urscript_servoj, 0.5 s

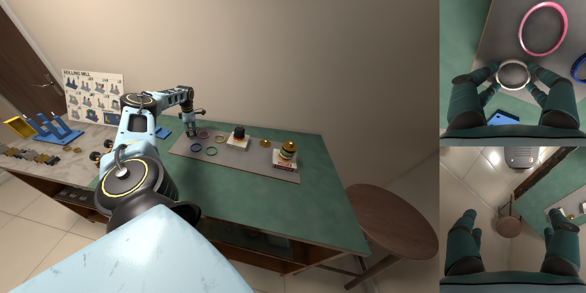R joints 159 17 -124 69 152 -110 -47, 395 -114 471, 0 0 -100, 0 100 0, 112, tips 19 -66 131, 19 66 131, -19 66 131, -19 -66 131. L joints 96 82 -116 49 104 -75 30, 364 696 23, 0 0 -100, -43 -90 0, 43, tips 19 30 130, 19 -29 131, -19 -29 130, -19 30 131. Torso joints 712. Base. Head 54 44. Camera 101 68 536, 43 58 -69, 80 -59 0
servoj([2.7790, 0.2986, -2.1665, 1.2121, 2.6447, -1.9184, -0.8258]) # right
rq_move(0) # right
set_thumb([0.019, -0.066, 0.131]) # right
set_index([0.019, 0.066, 0.131]) # right
set_middle([-0.019, 0.066, 0.131]) # right
set_ring([-0.019, -0.066, 0.131]) # right
servoj([1.6725, 1.4328, -2.0185, 0.8603, 1.8159, -1.3143, 0.5183]) # left
rq_move(156) # left
set_thumb([0.019, 0.030, 0.130]) # left
set_index([0.019, -0.029, 0.131]) # left
set_middle([-0.019, -0.029, 0.130]) # left
set_ring([-0.019, 0.030, 0.131]) # left
set_torso([0.712])
set_base([0.000, 0.000, 0.0000])
set_head([0.9351, 0.7616])

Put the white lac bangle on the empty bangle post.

servoj([2.7792, 0.3004, -2.1670, 1.2131, 2.6441, -1.9183, -0.8266]) # right
servoj([1.8284, 1.4805, -1.9094, 1.0192, 1.6350, -1.5074, 0.6498]) # left
rq_move(191) # left
set_thumb([0.019, 0.020, 0.128]) # left
set_index([0.019, -0.013, 0.127]) # left
set_middle([-0.019, -0.013, 0.126]) # left
set_ring([-0.019, 0.013, 0.127]) # left
